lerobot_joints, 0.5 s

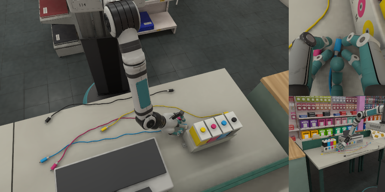R joints -14 94 61 81 49 -3, 595 334 15, -2 77 -64, 61 -50 -62, 29, tips 0 -29 146, 27 -9 146, 12 13 146, 13 -17 93, -16 -7 146. Torso joints 940. Camera 920 45 897, -51 13 -85, 19 98 4
{"j1.pos": -14.5, "j2.pos": 93.6, "j3.pos": 61.3, "j4.pos": 81.2, "j5.pos": 49.5, "j6.pos": -3.2, "grip.pos": 18, "thumb_x.pos": 0.0, "thumb_y.pos": -28.6, "thumb_z.pos": 146.5, "index_x.pos": 27.5, "index_y.pos": -8.7, "index_z.pos": 146.5, "middle_x.pos": 11.6, "middle_y.pos": 13.1, "middle_z.pos": 146.4, "ring_x.pos": 12.8, "ring_y.pos": -16.9, "ring_z.pos": 93.5, "little_x.pos": -15.9, "little_y.pos": -6.6, "little_z.pos": 146.1, "t1.pos": 940.1}

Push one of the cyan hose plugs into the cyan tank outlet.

{"j1.pos": -14.5, "j2.pos": 93.6, "j3.pos": 61.2, "j4.pos": 81.2, "j5.pos": 49.4, "j6.pos": -3.2, "grip.pos": 16, "thumb_x.pos": 0.0, "thumb_y.pos": -29.2, "thumb_z.pos": 146.9, "index_x.pos": 27.2, "index_y.pos": -8.6, "index_z.pos": 146.3, "middle_x.pos": 3.3, "middle_y.pos": 10.4, "middle_z.pos": 145.9, "ring_x.pos": 12.8, "ring_y.pos": -16.9, "ring_z.pos": 93.3, "little_x.pos": -11.0, "little_y.pos": -0.6, "little_z.pos": 146.0, "t1.pos": 939.9}
